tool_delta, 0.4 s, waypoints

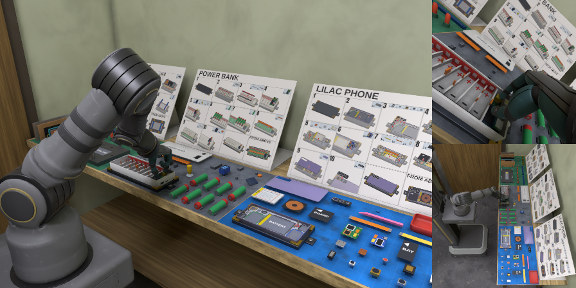R -171 458 937, -6 98 17, 64 -9 77, 11, tips 13 23 105, 12 55 105, 6 37 62. Base. Camera 494, -1 37 93, 100 2 0

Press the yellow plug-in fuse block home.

R500492499500500500501t500500500i500500500m500500499
